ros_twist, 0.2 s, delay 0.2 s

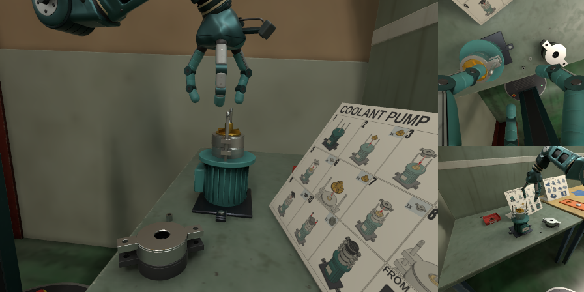R 569 -75 268, 1 1 -100, -82 -57 -1, 86, tips 0 -52 153, 44 26 153, -44 26 153. Base. Camera 580 -582 287, -1 97 -23, 100 2 5

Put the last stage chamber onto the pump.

twist: {linear: {x: -0.077, y: -0.182, z: -0.147}, angular: {x: 0.03, y: 0.00, z: -0.80}}
gripper: {position: 0.090}
thumb: {thumb_x: 0.000, thumb_y: 0.000, thumb_z: 0.000}
index: {index_x: 0.000, index_y: 0.000, index_z: 0.000}
middle: {middle_x: 0.000, middle_y: 0.000, middle_z: 0.000}
cmd_vel: {linear: {x: 0.000, y: 0.000}, angular: {z: 0.00}}
